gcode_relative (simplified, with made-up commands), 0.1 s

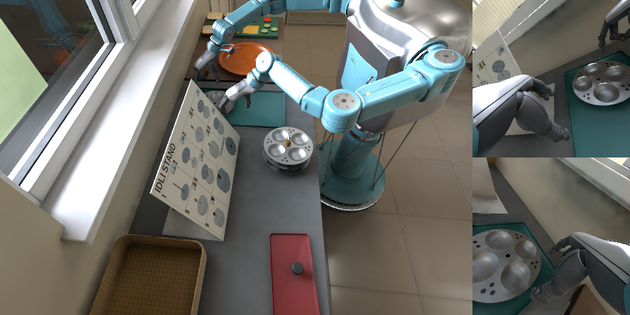R 703 -236 63, -1 16 -99, 99 12 1, 51, tips 17 -3 123, 21 93 125, 6 34 76. L 625 -9 101, 2 -13 -99, -100 -8 -1, 76, tips 15 -1 125, 24 -93 125, 7 -92 126. Base. Camera 780 745 810, -11 -59 -80, -97 23 -3

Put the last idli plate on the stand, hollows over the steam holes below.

T1 G91 G1 X0.0 Y0.0 Z0.0 A0.0 B0.0 C0.0 S50.7
T2 G91 G1 X12.2 Y-13.6 Z-9.7 A-0.4 B0.1 C3.0 S75.8
